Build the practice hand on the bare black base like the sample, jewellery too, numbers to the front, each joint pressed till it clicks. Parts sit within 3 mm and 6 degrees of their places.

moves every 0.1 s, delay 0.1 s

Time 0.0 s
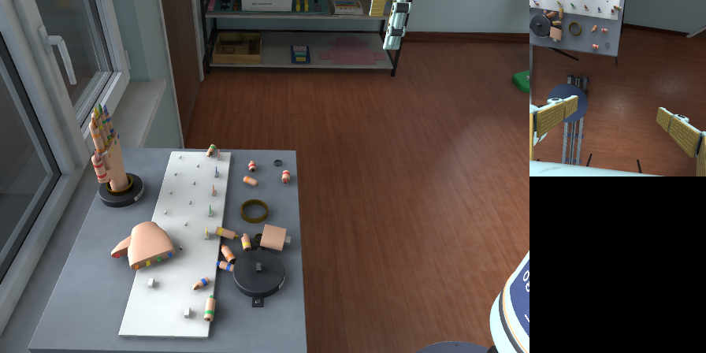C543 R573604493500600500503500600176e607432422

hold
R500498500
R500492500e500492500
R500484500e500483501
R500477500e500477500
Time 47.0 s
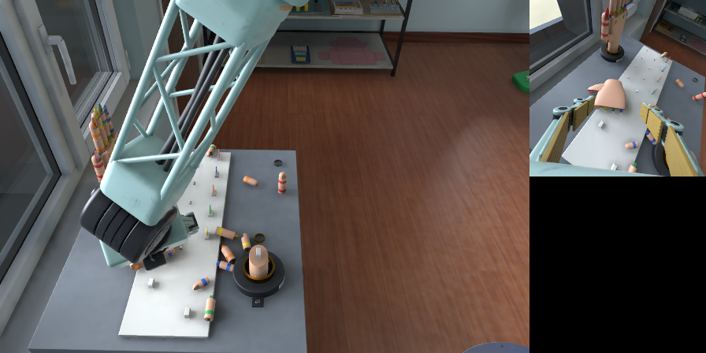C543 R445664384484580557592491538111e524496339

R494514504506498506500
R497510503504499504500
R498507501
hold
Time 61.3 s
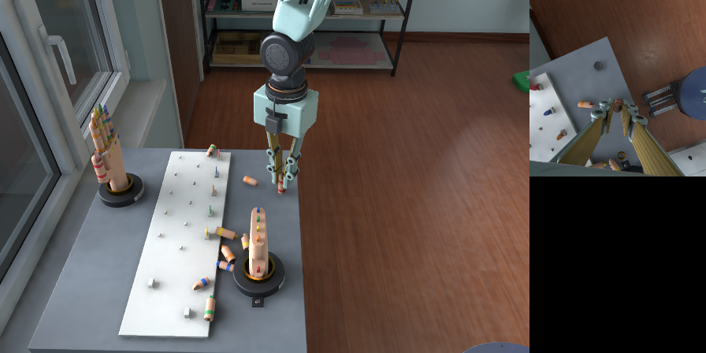C543 R513675445500600500584500447018e551481422

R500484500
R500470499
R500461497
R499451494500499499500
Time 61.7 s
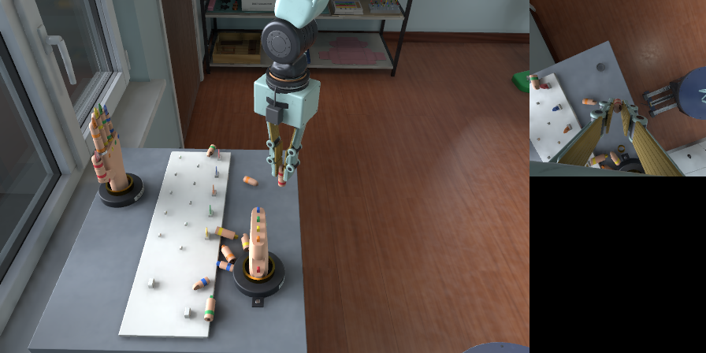C543 R513667445499600500584501447019e553476421

R498447490499498499500
R498446486499497499500
R497447483499497499500
R496448478499496498500
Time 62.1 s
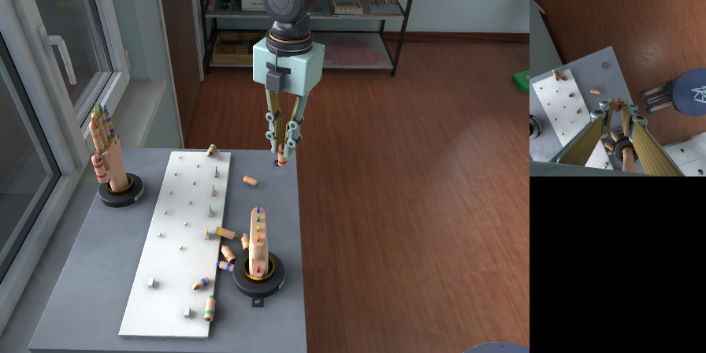C543 R512644440499600501586501449018e560458413

R495451473499495498500
R494454468499493498500
R494457463499493499500
R493461459499492499500
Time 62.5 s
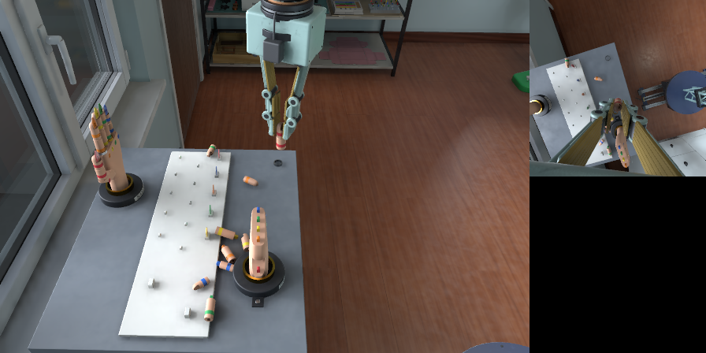C543 R510623428500600501590501456018e567441401

R492466455499491499500
R491473452499491499500
R491479449499490499500
R490486446499489499500
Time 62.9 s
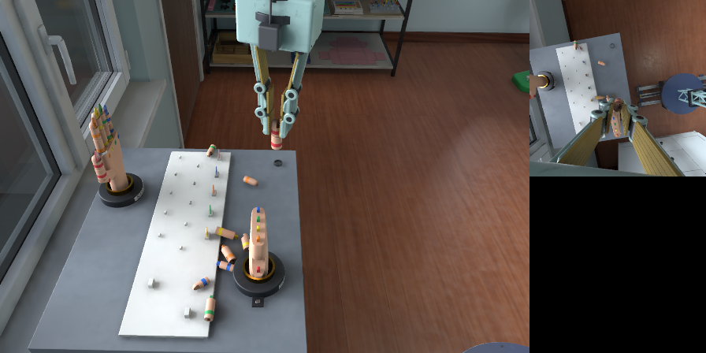C543 R506610409500600501595501468018e571430386

R490493444498489499500
R490503445498490500500
R490512446498490500500
R491523450498491500500
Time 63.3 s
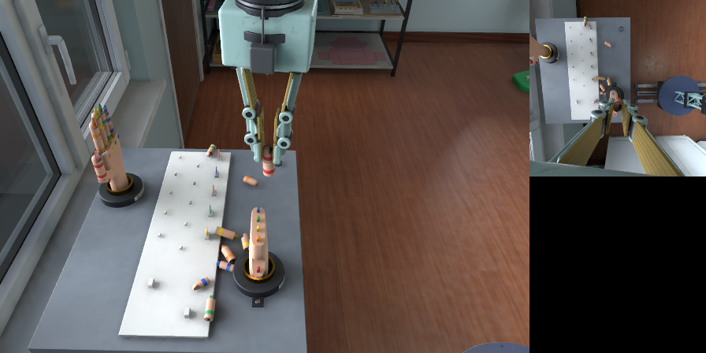C543 R502608386501600502599500483018e570428371

R492534455498492500500
R493543464498493501500
R495548473499494501500
R497547482
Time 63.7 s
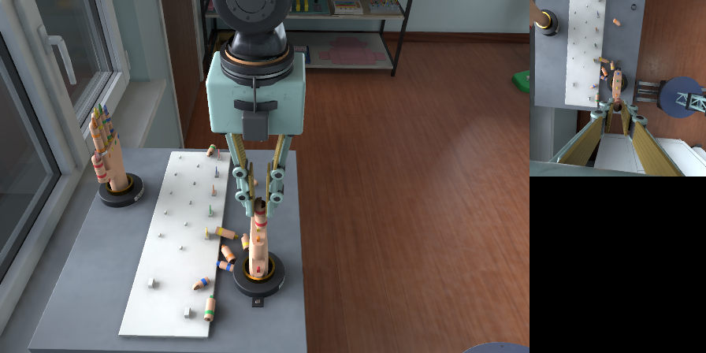C543 R498623368501600501600499495018e560436360

R498542489499498501500
R499532495
R500524498
R500516500
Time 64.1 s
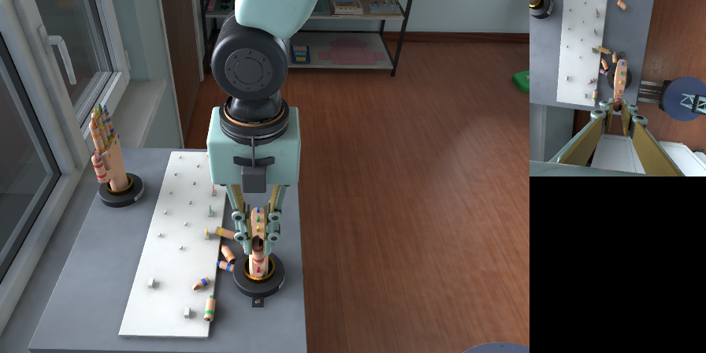C543 R498639364501600500600499497018e550448358

R500510500
R500504500
hold
hold
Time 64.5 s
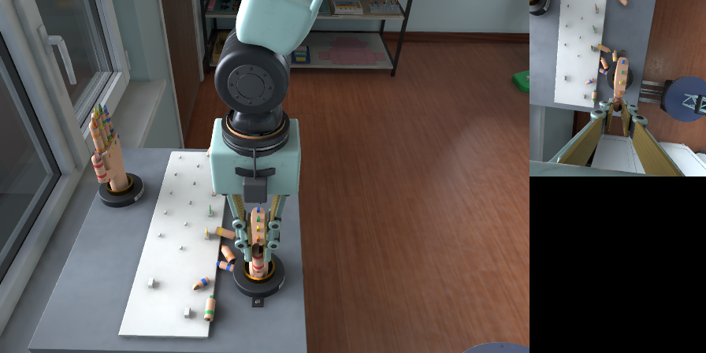C543 R498643364501600500600499497018e547451358

R500503500
R501505500499499500500
R501506500
R501506500500499501500
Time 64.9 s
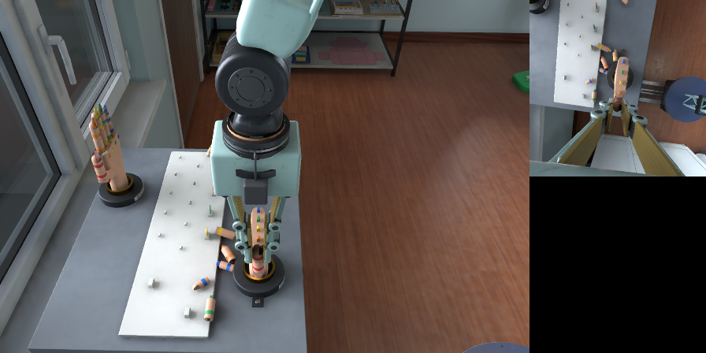C543 R498644364500600500600500498018e547452359

R501506500
R500505500
hold
R500504500
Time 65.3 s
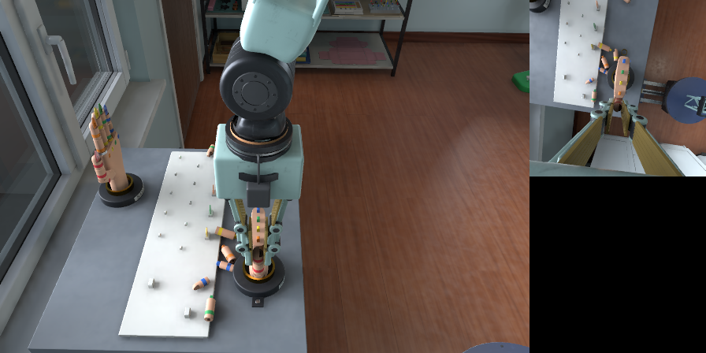C543 R498645364499600500600501499018e546453359

hold
hold
R500506500
R500508500
R500512500
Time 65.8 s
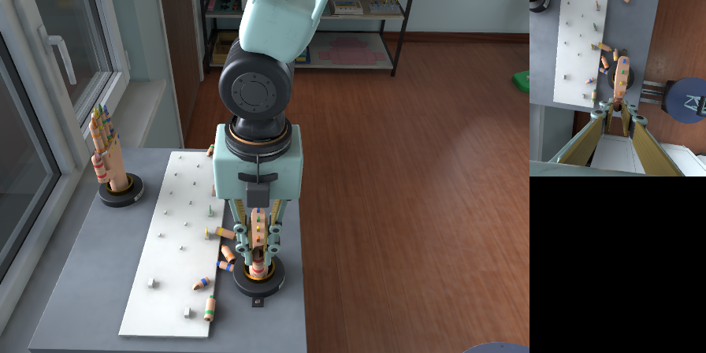C543 R498645364499600500600501499018e546453359

R500514500
R500517500
R500519500
hold
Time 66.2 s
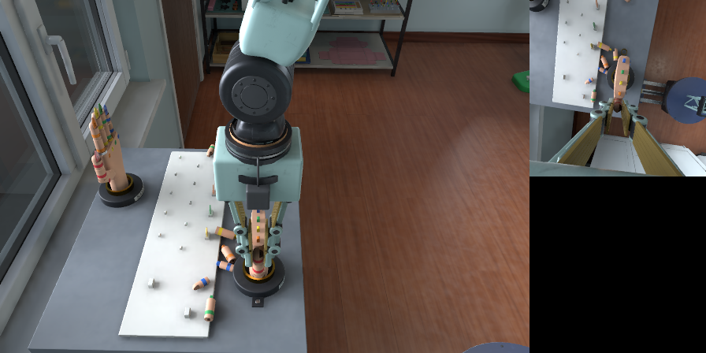C543 R498647364499600500600501499019e545454359

hold
hold
R500507500
R500503500
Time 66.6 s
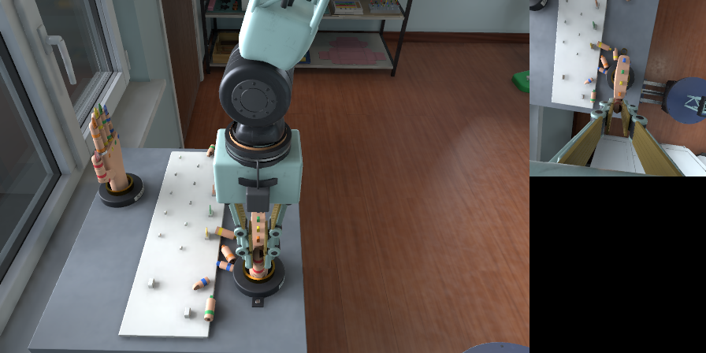C543 R498647364500600500600500499018e545455359

R500501500
R500500500
R500499500
hold
hold
R500499500500500500510
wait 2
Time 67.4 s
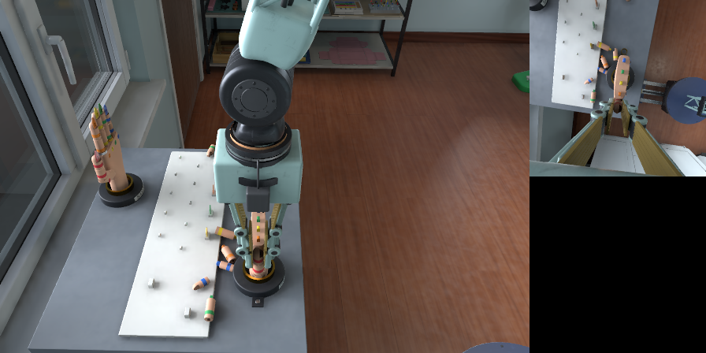C543 R498647364500600500600500499018e545454359

hold
R500500500
hold
R500497500
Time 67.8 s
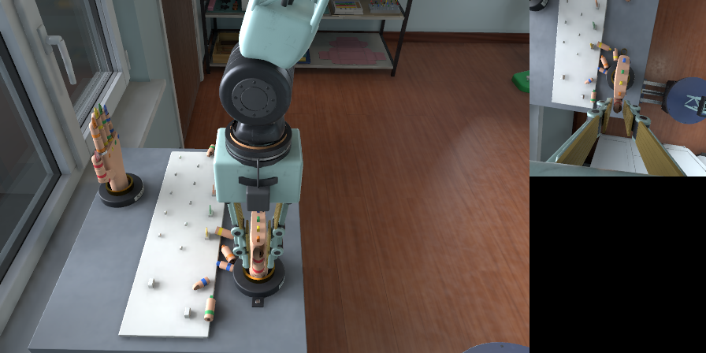C543 R498647364500600500600500499028e545454359

R500490500
R500479500
R500466501
R499456503500499500496
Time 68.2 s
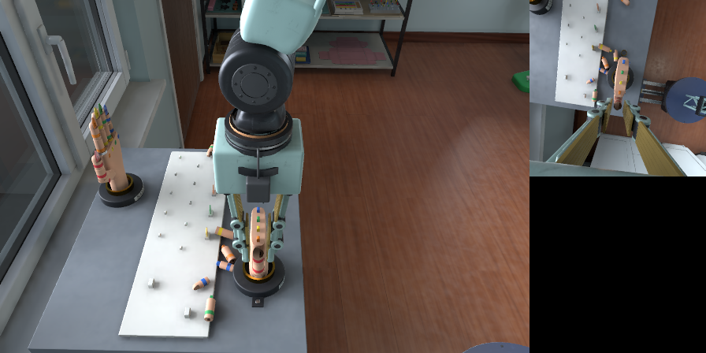C543 R498641364499600500600501499028e547451359

R497450506500497500500
R493451514499494500500
R487455525499489501500
R482473535499484503500
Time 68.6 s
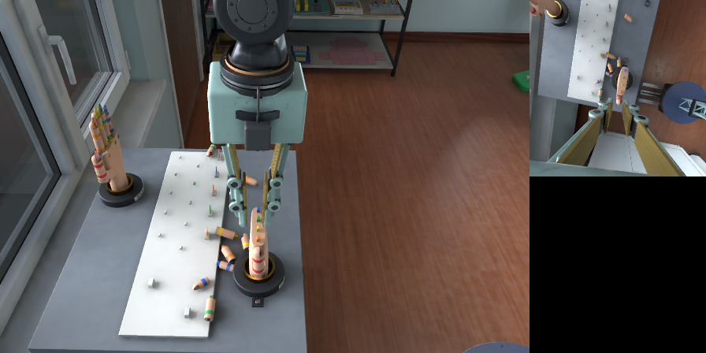C543 R496620368498600499600502505024e559437359

R479498541500481504500
R479522542500481504500
R480537537500484504500
R484546529500487504500
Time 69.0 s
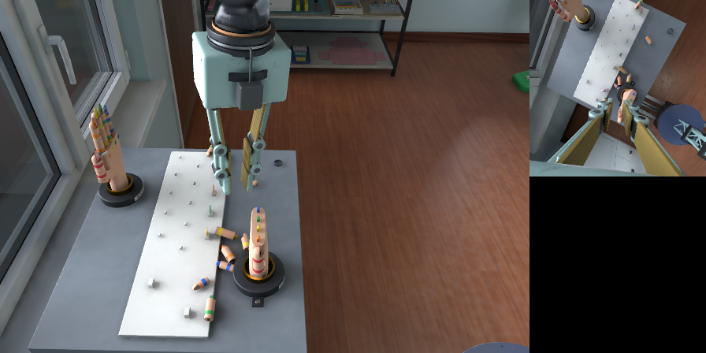C543 R488621384494600497595507531024e560438370

R487552522501490504500
R490554518501492504500
R492555514501494503500
R494555511501495503500
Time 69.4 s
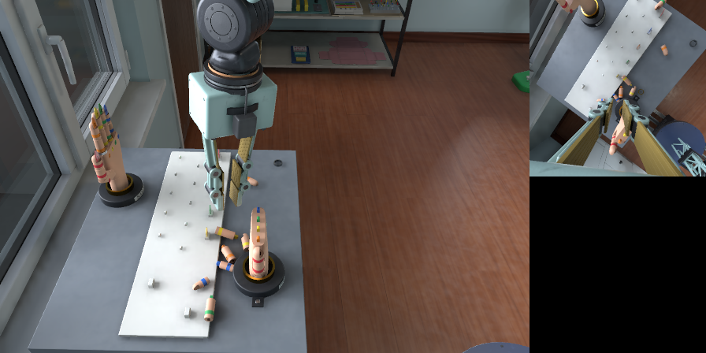C543 R483642393491599495589510545024e549454380

R495554508
R497547505501498502500
R498536502
R499529501
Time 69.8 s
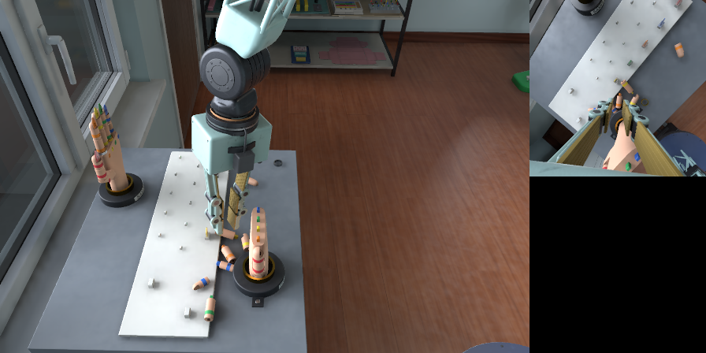C543 R481663396490599495586511549024e540471386

R500526500
R500520500500500501500
R499510500
hold
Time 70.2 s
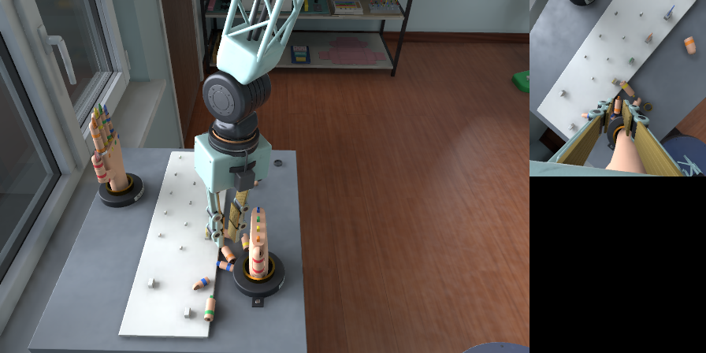C543 R481673396489599495586512549024e536480387

hold
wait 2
R500504500
R500509499
R499515499
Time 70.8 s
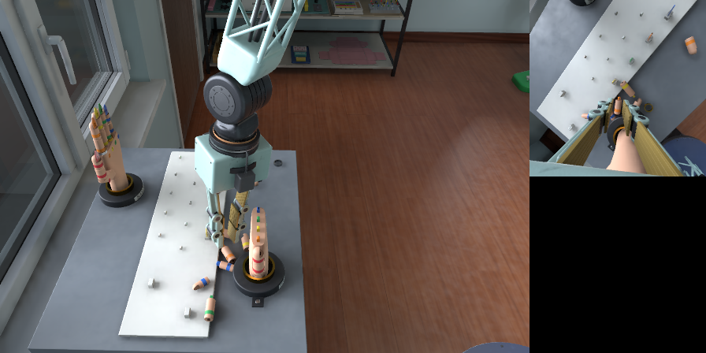C543 R481673396489599495586512549024e536481387

R498516499501500500500
R499515500
R500510500
R500506500500500500500
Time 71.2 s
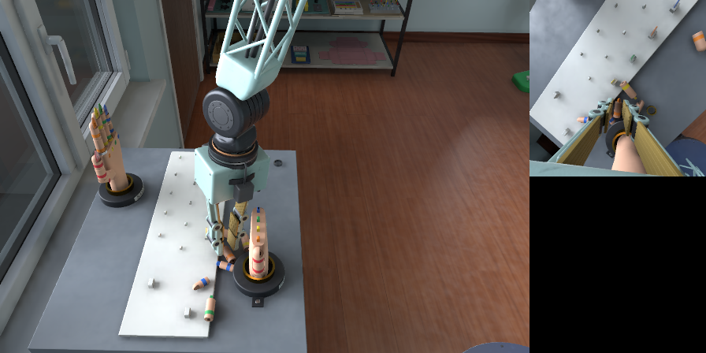C543 R480679396489599496586511549024e533487387

R500505500
hold
hold
hold
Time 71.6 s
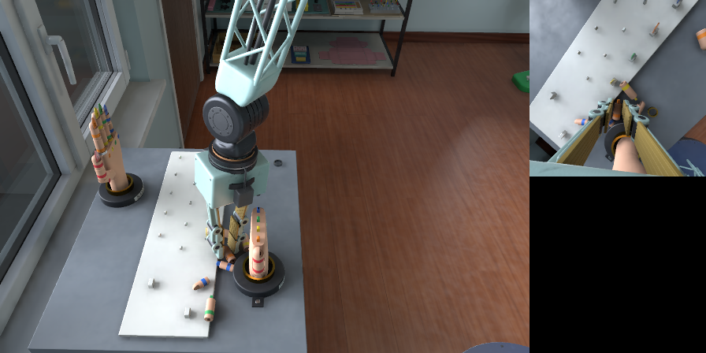C543 R480682396489599496586511549024e533489387

R500500500500500500476
hold
hold
hold
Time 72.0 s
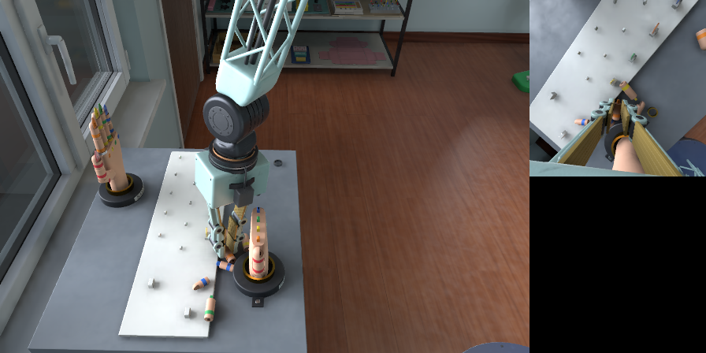C543 R480682396489599496586511549017e533489387

hold
hold
R500493500
R500484500501499501500
R501470499503494502500
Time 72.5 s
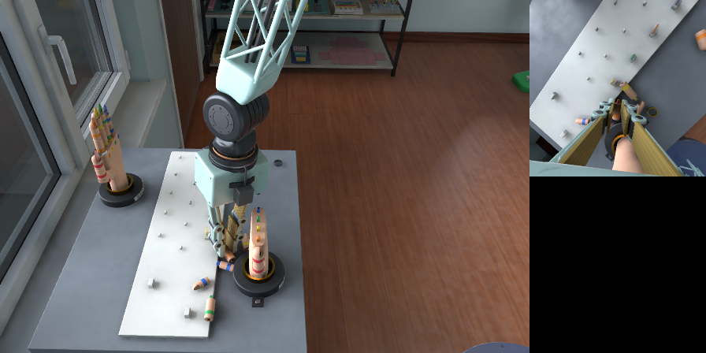C543 R480680396489599496586512549016e533488387

R501460499506489504500
R502458498508485506500
R503462497509483507500
R504466497509482507500
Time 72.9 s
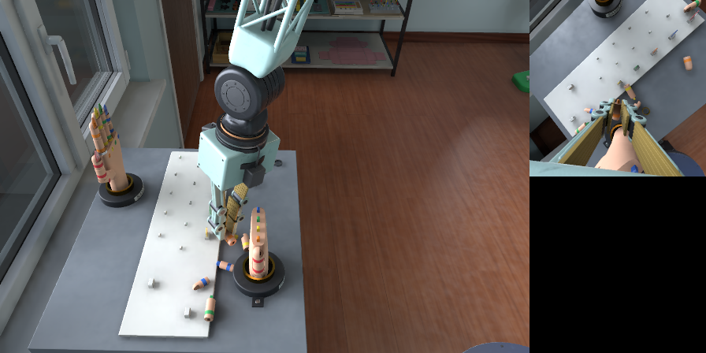C543 R481664396481598502575513565016e538473383

R505470496508482507500
R505473496507482508500
R505475496506481508500
R506472494505478510500
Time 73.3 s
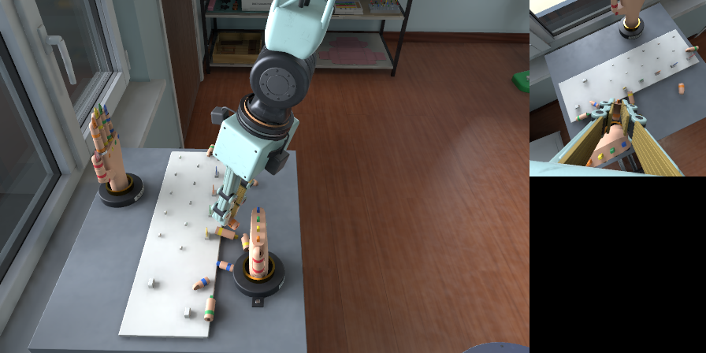C543 R483651394468594508553511584016e545460379

R508470492504475512500
R510472490502473515500
R510474489499473516500
R511478489496474517500
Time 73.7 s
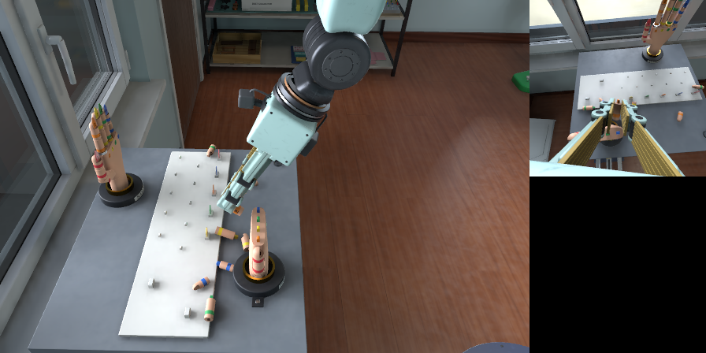C543 R486638391450587500517511598016e552451382

R512480489493474518500
R512483489490474520500
R511487489487475520500
R511490490485476521500
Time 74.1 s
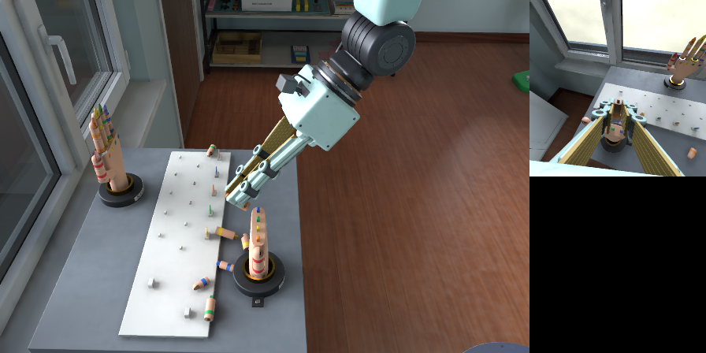C543 R491630385434571474479516596016e558452399

R511493491484477521500
R511497492483477521500
R510500493483477522500
R509503494484478522500
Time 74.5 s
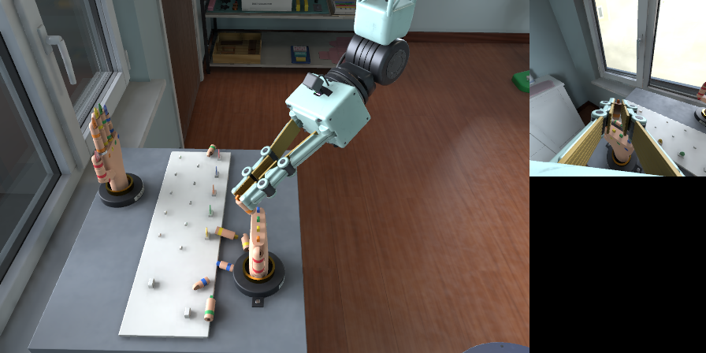C543 R495627380432543440444522580016e559469424

R508507495486478521500
R507511495488478521500
R506514496489479520500
R505516497491481517500
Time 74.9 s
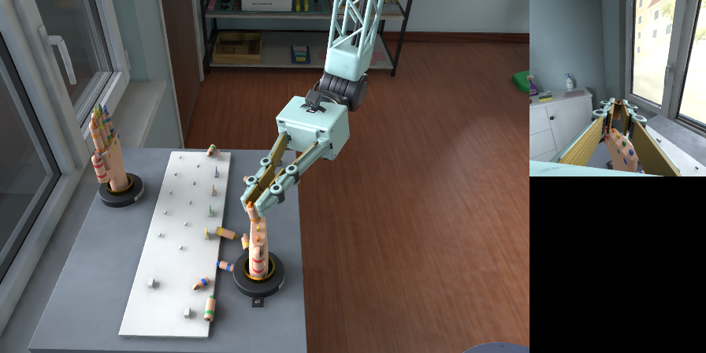C543 R499629378449512415416513552016e555498439

R503517498494485513500
R501516499497491509500
R500512499499496505500
R500507499
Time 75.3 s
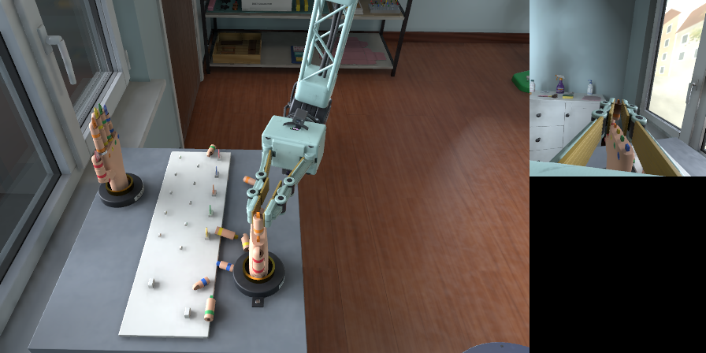C543 R500635377467498406406501533016e550520441

R500503500500500500500
hold
hold
hold
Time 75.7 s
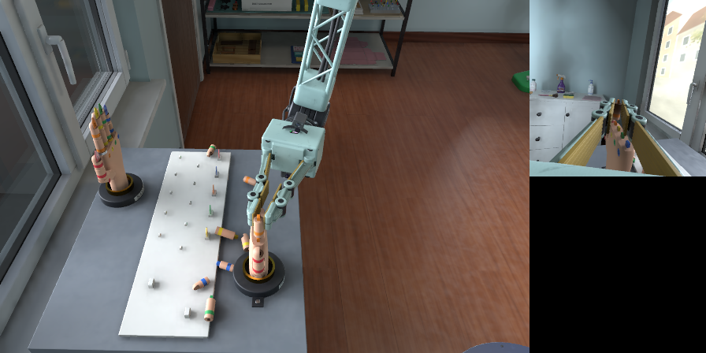C543 R500636377467498405405500533016e550523441

hold
R499500499
hold
hold
hold
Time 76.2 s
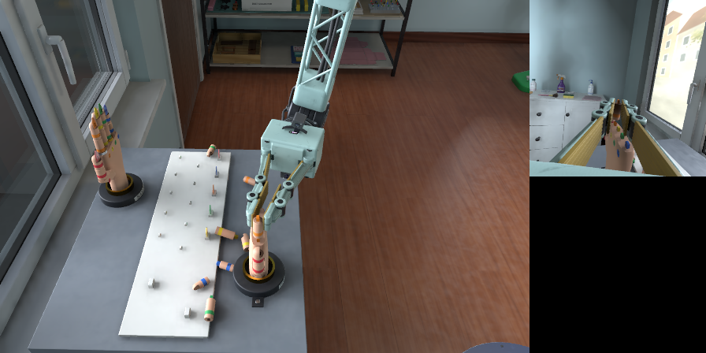C543 R500636377467498405405500533016e549523440

R500503500
R500505500
R500506500500501500500
R500506500
R500505500
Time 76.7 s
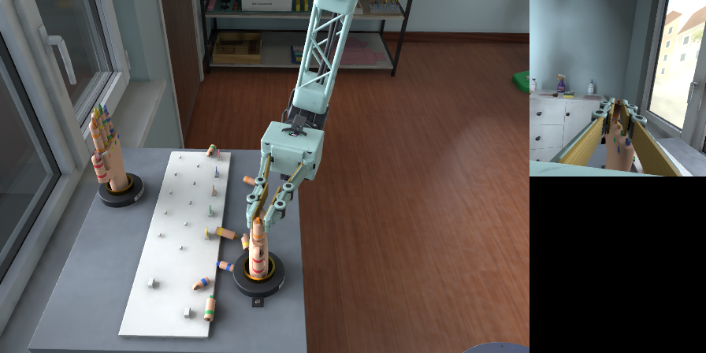C543 R500638377467498406406500533016e549525440

R500505500
hold
R499505499
hold
